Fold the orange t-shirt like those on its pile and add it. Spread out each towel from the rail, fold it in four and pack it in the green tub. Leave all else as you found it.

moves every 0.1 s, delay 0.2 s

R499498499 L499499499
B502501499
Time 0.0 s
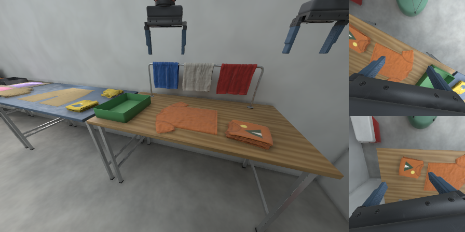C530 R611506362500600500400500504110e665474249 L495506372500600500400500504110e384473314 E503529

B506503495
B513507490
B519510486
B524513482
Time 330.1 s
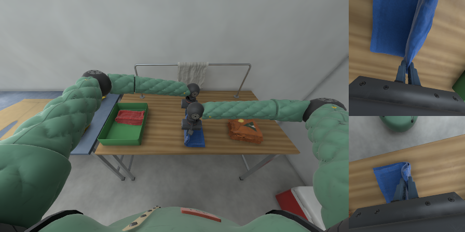C548 R526661355491600500400491497008e650585331 L526661400491600500400491497008e414572359 E500546

R518510499500500504500 L518510500501500504500
R515512499500500504500 L515511499500500504500
R514513499500500504500 L514513499500500505500
R513513499500500504500e511502486 L513513499500500504500
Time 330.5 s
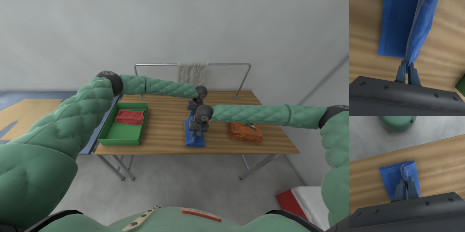C548 R534665355484599500401484497008e660586321 L535666401484599500401484497008e427573361 E500546

R512512499500500504500 L512511499501500504500
R510511499500500504500 L510511499501500503500
R510511499500500503500 L510510499500500503500
R509510499500500503500 L508510499500500503500
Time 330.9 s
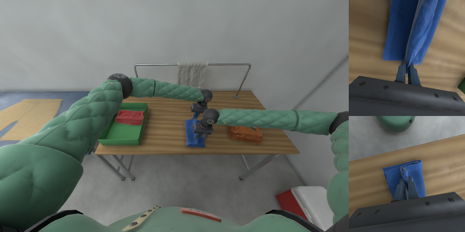C548 R540672355479598500402479497008e665586314 L541672401478598500402478497008e437577362 E500546

R508509499500500503500 L508509499500500503500
R506508499 L506508499
R505507499500500501500 L505507499501500502500
R504506499500500502500 L503506500501500502500
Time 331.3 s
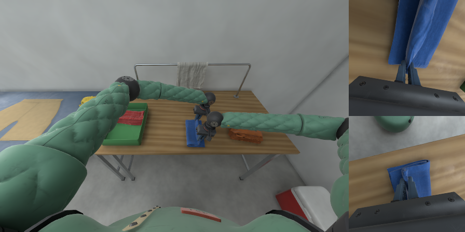C548 R544676355474597500403474497008e669588309 L544677401475597499403475497008e445580361 E500546

R503505499 L503504500
R502503499 L502502499500500501500
R501502499 L501501499
L500500499
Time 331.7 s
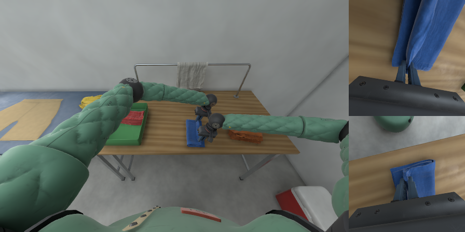C548 R546679356473596500404473497008e670589307 L546680401473596499404473497008e449581361 E500546

hold
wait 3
R498499499
R497499499
hold
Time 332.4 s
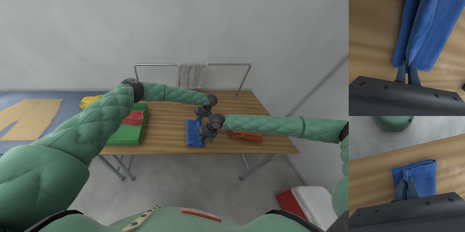C548 R547680356473596500404473497008e671589307 L547680401472596499404472497008e450582361 E500546

L499499499
hold
R499499498500500500516 L499499499500500500516
hold
R499499499
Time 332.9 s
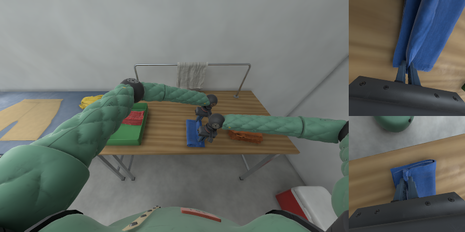C548 R546680356473596500404473497008e670589307 L547680401472596499404472497008e450582361 E500546

hold
R499498499 L499498499
R501495499500500499500 L501495499500500499500
R502492499500500498500 L502491499500500497500
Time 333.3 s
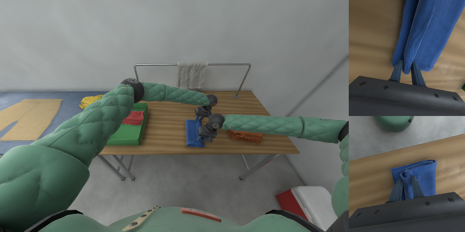C548 R546680356473596499404473497024e670589307 L547680401472596499404472497024e450582361 E500546

R502489499500500497500 L502488499500500496500
R501487499500500495500 L501487499500500495500
R498487499500500493500 L498487498500500493500
R494488499500500491500 L494488499500500491500
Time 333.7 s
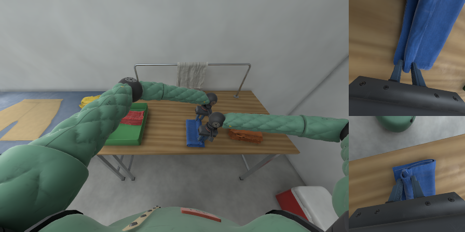C548 R547677356476597499403476497024e671588307 L548677401476597499403476497024e448581361 E500546

R490491499500500490500 L490491499500500490500
R487494499500500490500 L488493499500500490500
R486497498500500491500 L486497499500500491500
R487499499501500492500e479502523 L486499499500500492500
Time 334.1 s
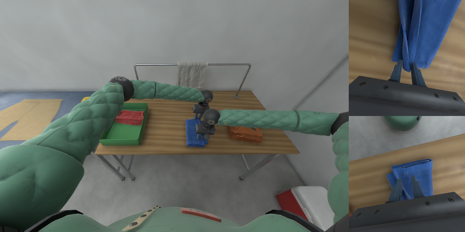C548 R545673356489599500401489497024e666586314 L545673401490599499401490497024e438580361 E500546

R488501499501500494500e480500521 L488500499500500494500
R488501499500500495500e481503518 L488502499500500495500
R491502498500500495500 L490503498500500496500
R493502499 L492502499500500497500
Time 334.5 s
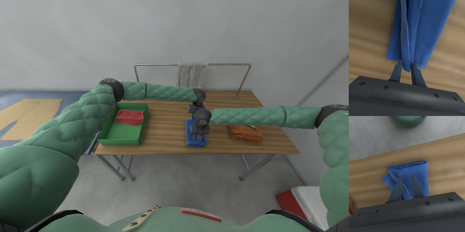C548 R540673355500600500400500497024e658586323 L540673401500600500400500497024e426582360 E500546

R496501499500500499500
L498499499
hold
L499498499
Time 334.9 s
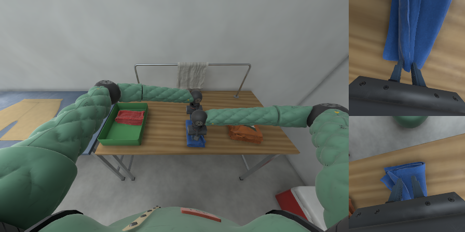C548 R538674355504600500400504497024e654588326 L538675401504600500400504497024e422583359 E500546

hold
hold
L498498499
L498498499
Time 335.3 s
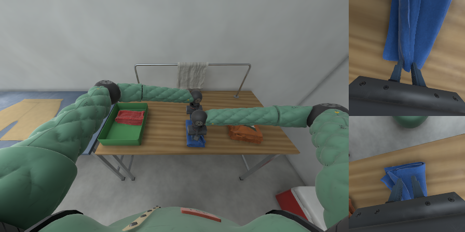C548 R537674355503600500400503497024e654588326 L538675401504600500400504497024e421583359 E500546

hold
hold
hold
hold
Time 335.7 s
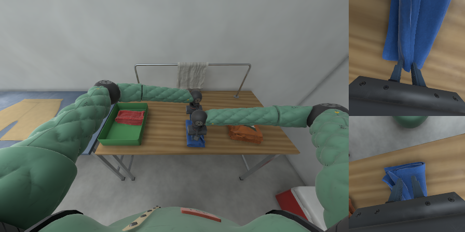C548 R538674355503600500400503497024e654588326 L537674401504600500400504497024e421583359 E500546

hold
R499501500500500499493
R499504501
R499506501500500500493
R500507501500500500493
R500508501500500499495 L499498499
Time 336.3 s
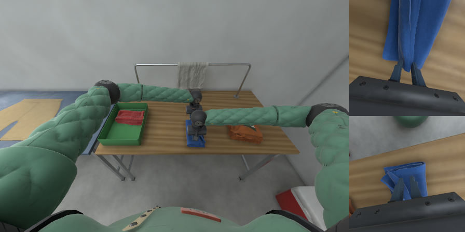C548 R537676356504600500400504497017e653588327 L537674401504600500400504497024e421583359 E500546

R499506502500500499497
R499504501
R499503500
hold
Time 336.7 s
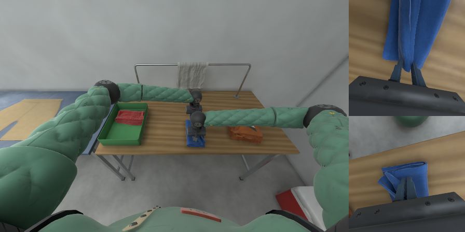C548 R538679357505600500400505498004e652590327 L537674401504600500400504497024e421583359 E500546

hold
hold
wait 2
R499500499
hold
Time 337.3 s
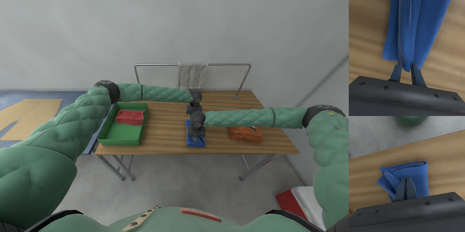C548 R538680357505600500400505497004e652591327 L537674401504600500400504497024e421583359 E500546

R499500499
R499500499
R500501499
R500501499
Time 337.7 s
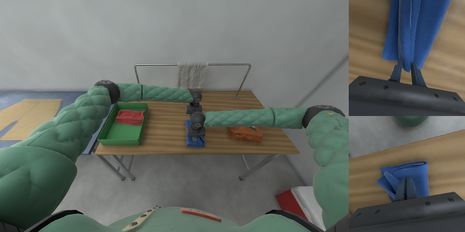C548 R538681357505600500400505497004e652591327 L537674401504600500400504497024e421583359 E500546

hold
R499500499
hold
hold
hold
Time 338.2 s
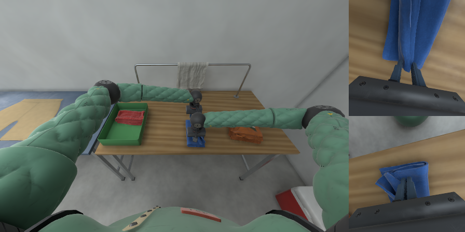C548 R538682357505600500400505497004e652591327 L537674401504600500400504497024e421583359 E500546

R504499499500500500540
R513499499500500500540
R519499499500500500540
R520499499500500500540
R516499499500500500540
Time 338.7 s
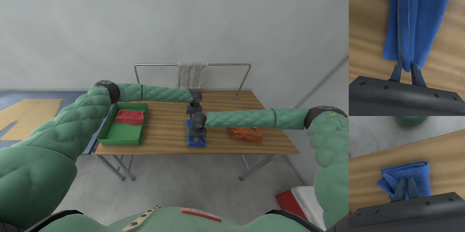C548 R541682357505600500400505497020e654591325 L538674401504600500400504497024e421583359 E500546

R510499499500500500540
R505499499500500499540
R502500500500500499526
hold
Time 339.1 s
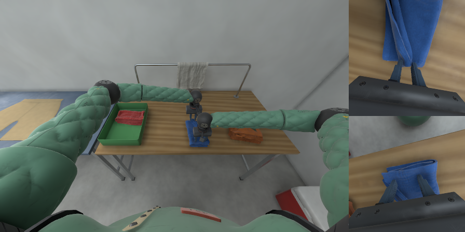C548 R547682357504600500400504497065e659589321 L537674401504600500400504497024e421583359 E500546

R499499499
hold
hold
hold
L495499499501500499493
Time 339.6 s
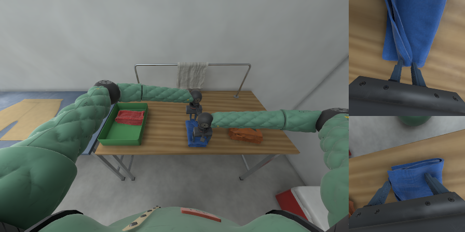C548 R548682357505600500400505497091e660589320 L537674401504600500400504497024e421583359 E500546

L492499498
L489500498500500500493
L488500497
L488501498500500500495
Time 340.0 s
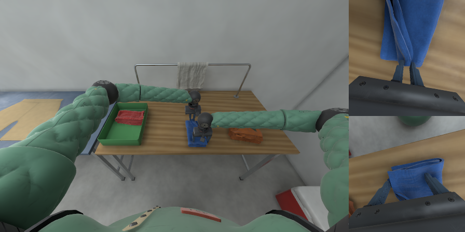C548 R548682357505600500400505497091e660589320 L535675401505600500400505497012e419583358 E500546

L490502498
L493504498
L494506498
L496507498500500500497
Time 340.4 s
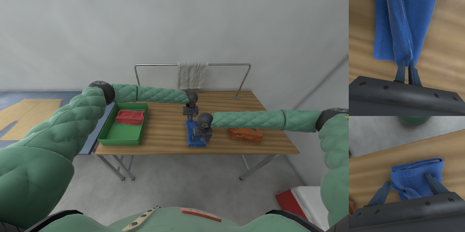C548 R548682357505600500400505497091e660589320 L531676400505600500400505497010e415584358 E500546

L497507499
L497506499
L498505499
hold
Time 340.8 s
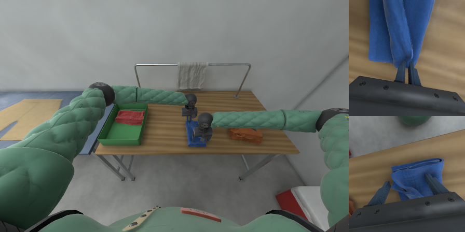C548 R548682357505600500400505497091e660589320 L530679400505600500400505497009e414585357 E500546

hold
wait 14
L503500499501500500540
L512499499501500500540
L519499498500501500540
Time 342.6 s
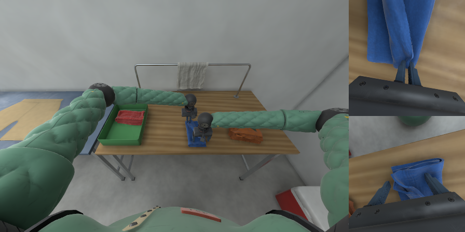C548 R548682358505600500400505497091e660589321 L530680400505600500400505497009e414586357 E500546

L522498498500501500540
L518498499500500500540
L516498499500500500540
L511498499500500500536
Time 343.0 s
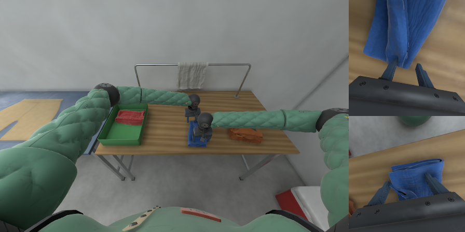C548 R548682357505600500400505497091e660589320 L537680400505600500400505498050e421587358 E500546

L506498499
hold
hold
hold
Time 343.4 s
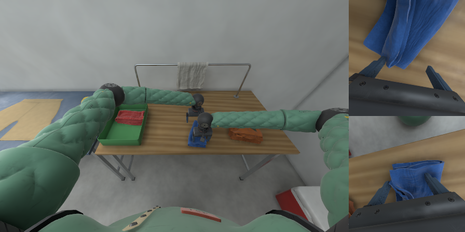C548 R548682357505600500400505497091e659589320 L542680400505600500400505498108e425587358 E500546

R499496499 L500494499
R499492499 L501489499
R499488499 L501485499
R499485498 L500484499
